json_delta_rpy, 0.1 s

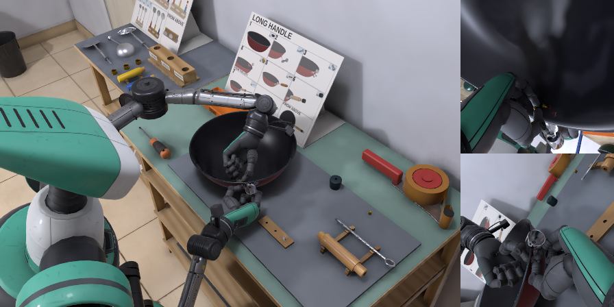R 506 121 82, 25 97 -2, 94 -25 -22, 0, tips 18 35 106, 19 54 108, 7 44 68, -10 41 61, -22 40 55. L 502 125 86, -41 -87 -28, 52 -47 71, 0, tips 18 -36 106, 19 -54 108, 6 -45 64, -10 -42 57, -22 -41 52. Base. Camera 298 -659 952, 17 71 -68, 95 -30 -8

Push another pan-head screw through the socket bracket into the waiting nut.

{"left": {"position": {"x": 0.2, "y": -1.2, "z": -0.5}}}
